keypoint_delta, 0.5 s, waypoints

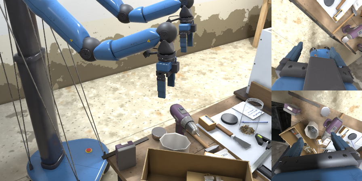R 123 546 899, 6 100 -8, 44 5 90, 94. L 263 525 1278, 11 99 -12, -46 -6 -89, 94. Camera 862, 0 52 85, 100 0 0

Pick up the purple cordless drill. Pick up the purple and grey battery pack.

R392539467477487488558491422 L452527381494466454574469385
